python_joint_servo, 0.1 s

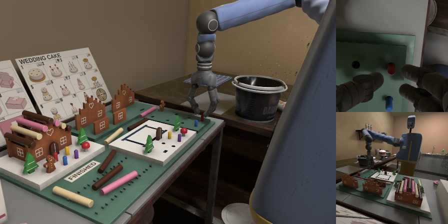R joints 119 59 -128 123 -73 7 -40, 601 -383 75, -4 0 -100, -98 -17 4, 22, tips 0 -23 177, 15 22 178, -15 22 179. Torso joints 620. Camera 13 620 503, 57 -74 -36, -78 -62 4
arm.servo_j([2.069, 1.022, -2.229, 2.149, -1.271, 0.123, -0.690])
arm.gripper.move(0.022)
arm.move_thumb(0.000, -0.023, 0.177)
arm.move_index(0.015, 0.022, 0.178)
arm.move_middle(-0.015, 0.022, 0.179)
torso.move(0.620)

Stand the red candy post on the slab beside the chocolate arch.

arm.servo_j([2.049, 1.017, -2.231, 2.149, -1.260, 0.096, -0.683])
arm.gripper.move(0.017)
arm.move_thumb(0.000, -0.020, 0.176)
arm.move_index(0.015, 0.020, 0.178)
arm.move_middle(-0.015, 0.019, 0.178)
